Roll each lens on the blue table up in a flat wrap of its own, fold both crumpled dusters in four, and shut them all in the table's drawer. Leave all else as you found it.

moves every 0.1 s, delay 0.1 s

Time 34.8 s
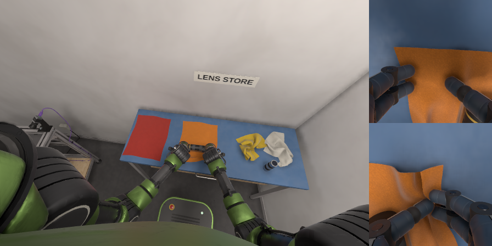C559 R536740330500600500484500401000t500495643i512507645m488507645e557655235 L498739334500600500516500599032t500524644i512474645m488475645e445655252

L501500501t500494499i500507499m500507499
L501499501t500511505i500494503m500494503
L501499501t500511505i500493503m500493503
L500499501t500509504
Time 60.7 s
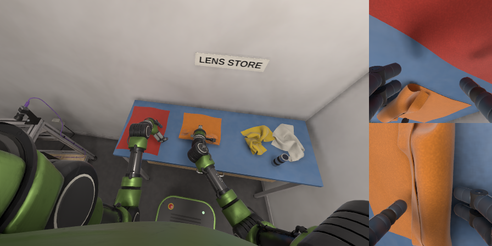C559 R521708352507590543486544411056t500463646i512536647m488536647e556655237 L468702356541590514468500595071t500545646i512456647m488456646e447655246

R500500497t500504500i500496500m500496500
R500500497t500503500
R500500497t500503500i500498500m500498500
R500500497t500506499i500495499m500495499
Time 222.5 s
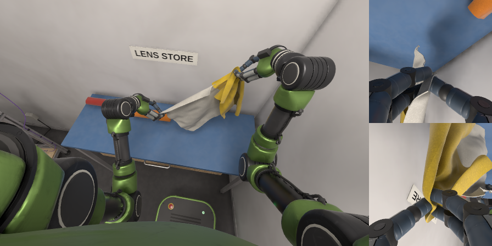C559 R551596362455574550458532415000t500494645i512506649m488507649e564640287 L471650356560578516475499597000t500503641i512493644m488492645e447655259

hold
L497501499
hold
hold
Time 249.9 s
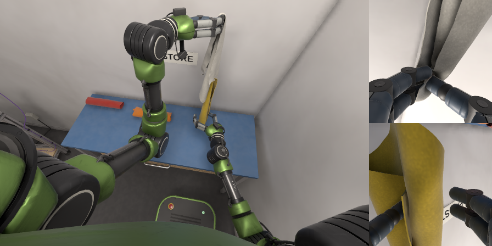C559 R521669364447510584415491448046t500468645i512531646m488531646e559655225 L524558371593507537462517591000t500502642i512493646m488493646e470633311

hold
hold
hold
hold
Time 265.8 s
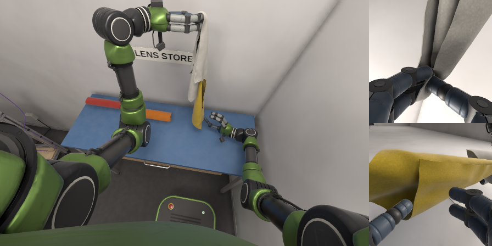C559 R533677365419454536542411481044t500469646i512531647m488530647e564650265 L510558373599507508490517598000t500503642i512493646m488493646e453630318

R483490501
R488485500
R493481499
R497479498
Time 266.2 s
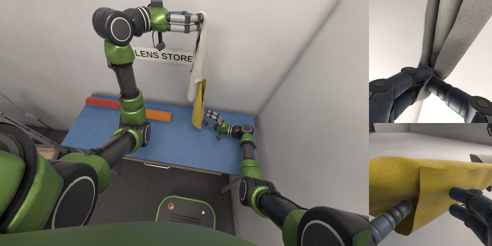C559 R527674366418454534542411483044t500469646i512531647m488530647e563649267 L510558373599507508490517598000t500503642i512493646m488493646e453630318

R499481498
R499485497
hold
hold
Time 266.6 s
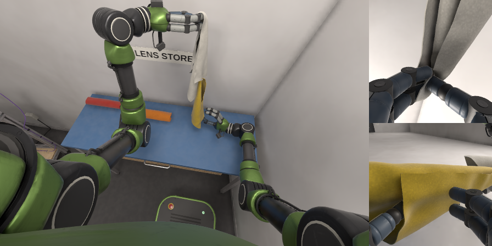C559 R527669366417455534542411483044t500469646i512531647m488530647e562651264 L510558373599507508491517598000t500503642i512493646m488493646e453630318

R500498499
hold
hold
hold
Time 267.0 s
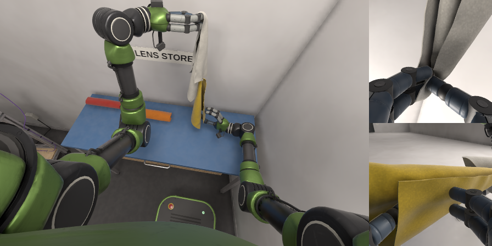C559 R527668366418455534542411483044t500469646i512531647m488530647e562651263 L510558373599507508490517598000t500503642i512493646m488493646e453630318

hold
hold
hold
hold
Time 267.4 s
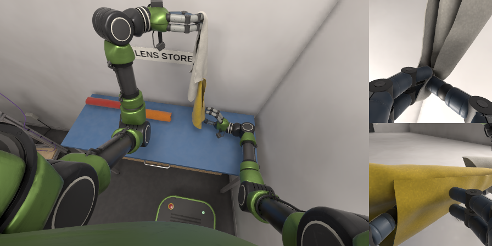C559 R527668366418454534542411483044t500469646i512531647m488530647e562651263 L510558373599507508490517598000t500503642i512493646m488493646e453630318

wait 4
R499499496i500499500
R497499493500501500500t500501500
R495499489500502500500t500504499i500497499m500497499
R493499486500504500500t500502500i500498500m500498500
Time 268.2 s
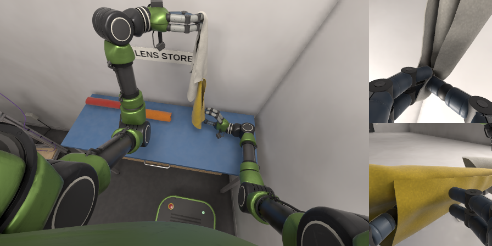C559 R526668365418454534542411483044t500469645i512530647m488530647e562651263 L510558373599507508490517598000t500503642i512493646m488493646e453630318

R492499483500504500500t500504499i500497499m500497499
R491499482500504500500t500499500i500499500m500500501
R492499484500504500500
R494499488
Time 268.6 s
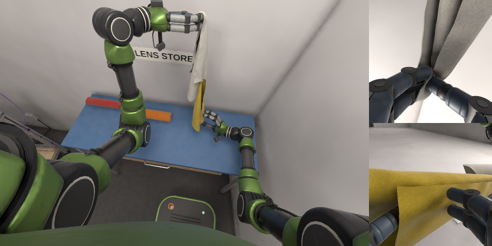C559 R524668361419455538541411481039t500472645i512528646m488528646e560653256 L510558373599507508491517598000t500503642i512493646m488493646e453630318

R497499493
hold
hold
hold
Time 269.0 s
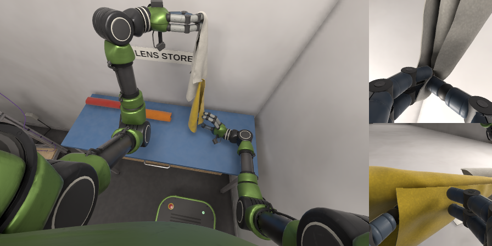C559 R523667359420455539541411480040t500470645i512528646m488529647e559654251 L510558373599507508491517598000t500503642i512493646m488493646e453630318

hold
hold
hold
hold
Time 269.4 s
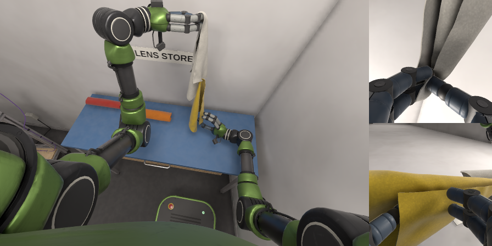C559 R523667359420455539541411480040t500470645i512528646m488529647e559654251 L510558373599507508490517598000t500503642i512493646m488493646e453630318

hold
hold
hold
hold
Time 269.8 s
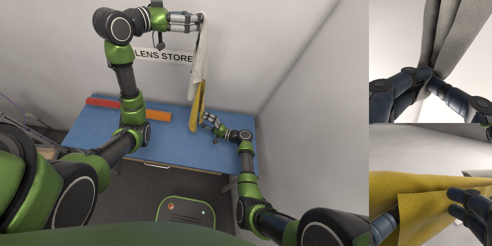C559 R523668359420455539541411480040t500470645i512528646m488529647e559654251 L510558373599507508490517598000t500503642i512493646m488493646e453630318

hold
hold
hold
hold
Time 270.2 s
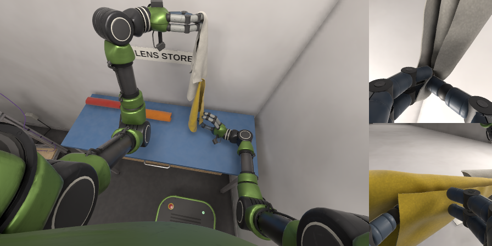C559 R523667359420455539541411480040t500470645i512528646m488529647e559654251 L510558373599507508490517598000t500503642i512493646m488493646e453630318

hold
hold
hold
hold
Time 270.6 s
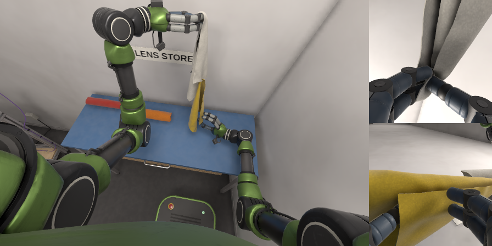C559 R523667359420455539541411480040t500470645i512528646m488529647e559654251 L510558373599507508490517598000t500503642i512493646m488493646e453630318

hold
hold
hold
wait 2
R497499495500502500500i500501500m500498499
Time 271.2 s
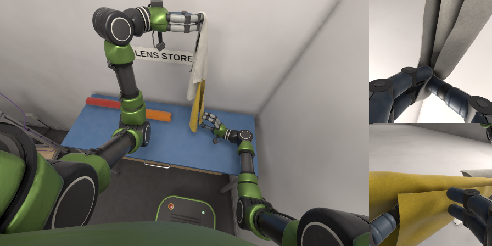C559 R523667359420455539541411480040t500470645i512528646m488529647e559654251 L510558373599507508490517598000t500503642i512493646m488493646e453630318

R495498491500503500500t500503500i500498500m500496499
R493497487500504500500t500502501m500498500
R493496486501504500500t500504500i500497500m500497500
R492496485501504500500t500502500m500499500
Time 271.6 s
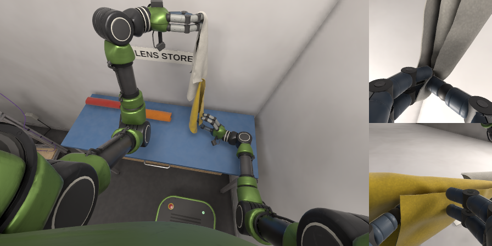C559 R521667356421455541540411479037t500472645i512526646m488526647e558654248 L510558373599507508491517598000t500503642i512493646m488493646e453630318

R493497486501504500500t500505499i500497500m500496499
R494498490500503500500t500500501i500500501m500499500
R497498494t500499500m500501500
Rm500501500
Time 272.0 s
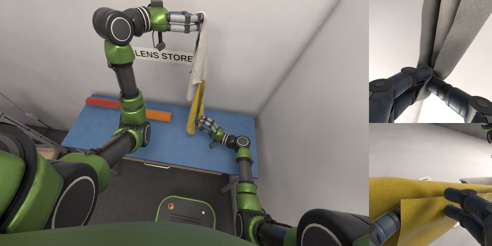C559 R519666353423455544539411477032t500475645i512525647m488524646e557655242 L510558373599507508491517598000t500503642i512493646m488493646e453630318

Rt500499500m500501500
hold
hold
hold
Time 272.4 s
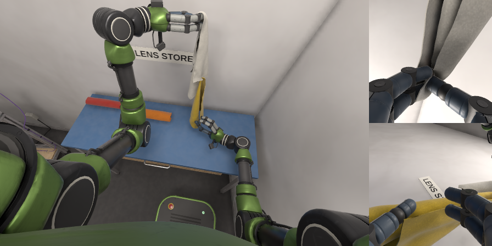C559 R519666353423455545539411477034t500474645i512526647m488525646e557655240 L510558373599507508490517598000t500503642i512493646m488493646e453630318

hold
hold
hold
hold
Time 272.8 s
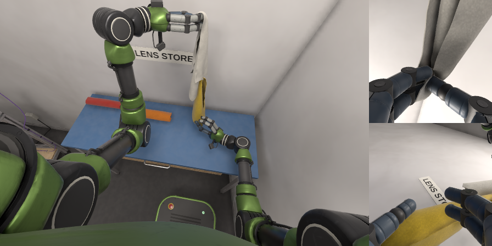C559 R519666353423455545539411477034t500474646i512526647m488525646e557655241 L510558373599507508490517598000t500503642i512493646m488493646e453630318

hold
hold
hold
hold
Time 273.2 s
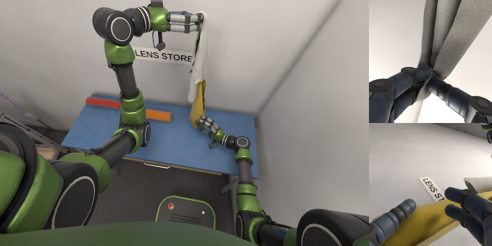C559 R519666353423455545539411477034t500474646i512526647m488525646e557655241 L510558373599507508490517598000t500503642i512493646m488493646e453630318

hold
hold
hold
hold
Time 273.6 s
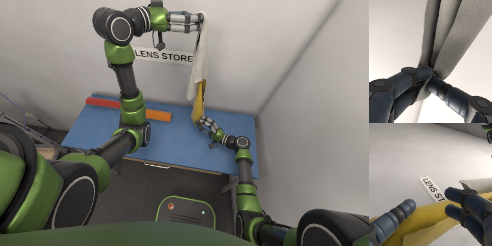C559 R519666353423455545539411477034t500474646i512526647m488525646e557655241 L510558373599507508490517598000t500503642i512493646m488493646e453630318

hold
hold
hold
hold
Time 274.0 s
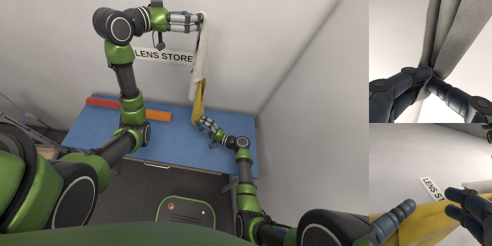C559 R519666353423455545539411477034t500474646i512526647m488525646e557655241 L510558373599507508490517598000t500503642i512493646m488493646e453630318

hold
hold
hold
hold
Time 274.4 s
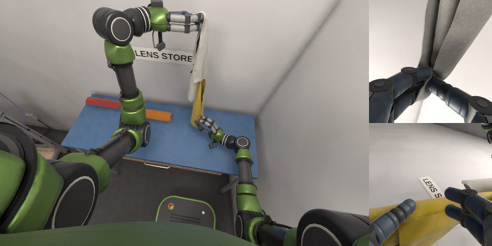C559 R519666353423455545539411477034t500474646i512526647m488525646e557655241 L510558373599507508490517598000t500503642i512493646m488493646e453630318

hold
R504501498
R508502498t500499500i500501500m500502501
R514505497500499500500
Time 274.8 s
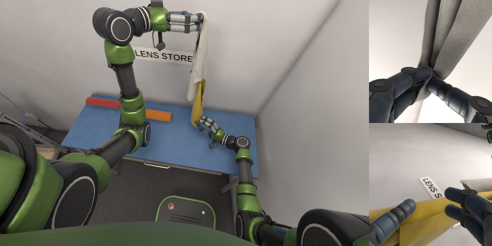C559 R520666353423455545539411477034t500474646i512526647m488525646e557655241 L510558373599507508490517598000t500503642i512493646m488493646e453630318

R518507496500498500500t500497500i500502500m500503500
R520509496500497500500t500498500
R521511496500497500500t500498500i500502500m500502500
R520512499500497500500
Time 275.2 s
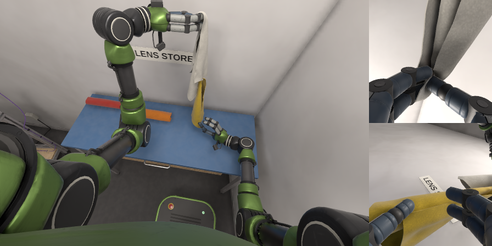C559 R525669352422455543540411478039t500471646i512527647m488528647e557655242 L510558373599507508490517598000t500503642i512493646m488493646e453630318

R518513504500496500500t500499500i500502500m500501500
R516512510500496500500t500499500m500501500
R514512514500496500500t500499500m500501500
R512510518500496500500t500499500m500501500
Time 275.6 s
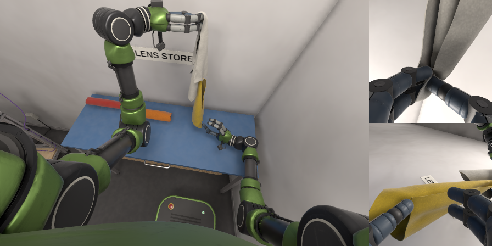C559 R530673353420455540541411480041t500470646i512529647m488529647e559654247 L510558373599507508490517598000t500503642i512493646m488493646e453630318

R510509520500496500500
R506507521
R502505522500498500500
R495503521
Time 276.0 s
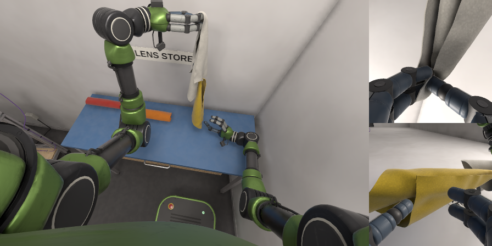C559 R533676360419454537542411481042t500469646i512529647m488529647e563652260 L510558373599507508490517598000t500503642i512493646m488493646e453630318

R490501520
R485497514
R482493509
R484487504
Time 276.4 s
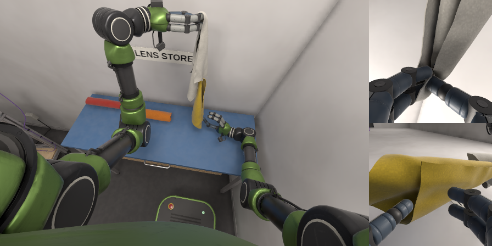C559 R530676365419454536542411482042t500469646i512529647m488529647e564650265 L510558373599507508490517598000t500503642i512493646m488493646e453630318

R488481501
R493477498
R495477495t500501500i500499500m500499500
R494482489t500505499i500496499m500496499
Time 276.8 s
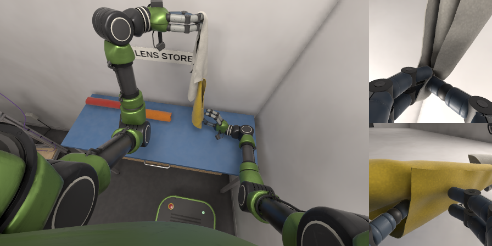C559 R527671366419455537542411482042t500469646i512529647m488529647e562651263 L510558373599507508491517598000t500503642i512493646m488493646e453630318

R492488485t500502500i500498500m500498500
R492494483t500504499i500496499m500496499
R494497486t500499500i500499500m500500501
R496498490i500501500
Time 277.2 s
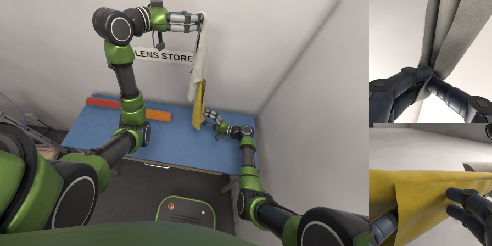C559 R525667362419455537541411482036t500473645i512526646m488526646e561652258 L510558373599507508491517598000t500503642i512493646m488493646e453630318

Ri500501500m500501500
hold
hold
hold
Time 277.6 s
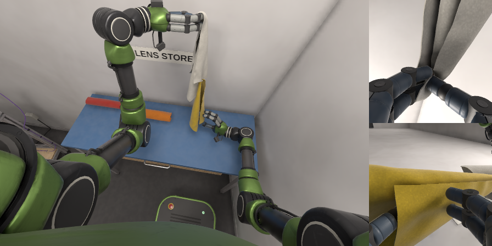C559 R524667361419455537542411482038t500472645i512527646m488527646e560653255 L510558373599507508490517598000t500503642i512493646m488493646e453630318

hold
hold
hold
hold
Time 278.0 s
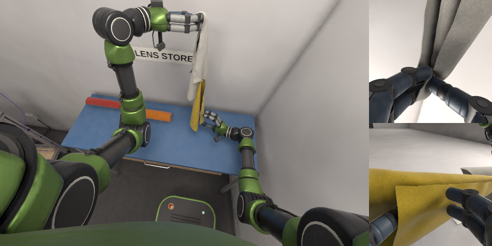C559 R524667361419454537542411482038t500472645i512527646m488527646e560653255 L510558373599507508490517598000t500503642i512493646m488493646e453630318

hold
hold
hold
hold
hold
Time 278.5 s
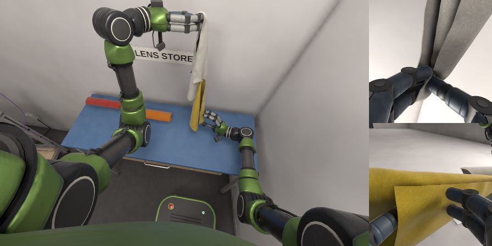C559 R524667361419454537542411482038t500472645i512527646m488527646e560653255 L510558373599507508490517598000t500503642i512493646m488493646e453630318

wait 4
R499501499501500501500t500503500i500498500m500497500
R499502499i500497500
R498503498501500502500
R498503498501500502500t500504500i500495500m500496500
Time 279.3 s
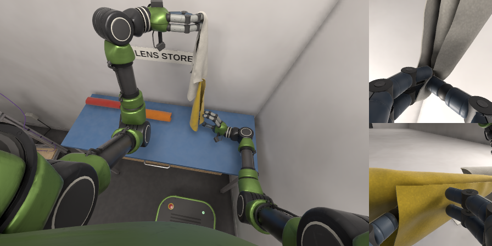C559 R524667361419454536542411481034t500474645i512525646m488525646e560653256 L510558373599507508490517598000t500503642i512493646m488493646e453630318

R498503498501501503500t500504500m500496500
R498503498t500504500i500495500m500496500
R498503498501501503500t500504500i500495500m500496500
R498503498t500504500m500496500
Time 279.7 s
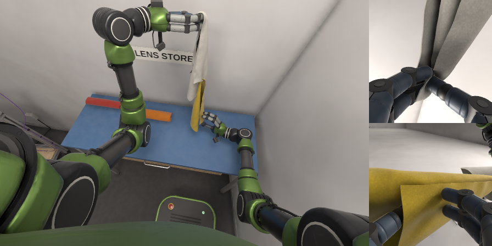C559 R523668361421451536544413480026t500478645i512521646m488521646e560653256 L510558373599507508490517598000t500503642i512493646m488493646e453630318

R498503498502500503500t500504500i500495500m500496500
R498503499t500504500i500495500m500496500
R497503498502500503500t500504500m500496500
R497503498t500504500i500495500m500496500
